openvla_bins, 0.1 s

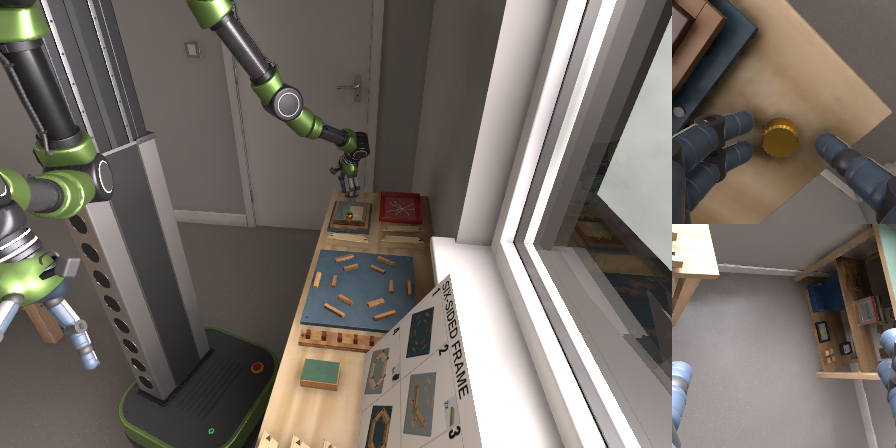R -370 182 469, 28 94 -21, -24 -14 -96, 126, tips 0 -75 146, 12 74 147, -12 74 147. L 48 -126 1522, 0 84 54, -48 -47 74, 42, tips 0 30 145, 12 -29 147, -12 -29 146. Base. Camera 722, 0 -85 -53

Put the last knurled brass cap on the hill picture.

128 128 128 128 128 128 255 128 128 128 128 128 128 128 128 128 128 128 128 128 128 128 76 128 125 128 128 131 128 128 131 128 128 128 128
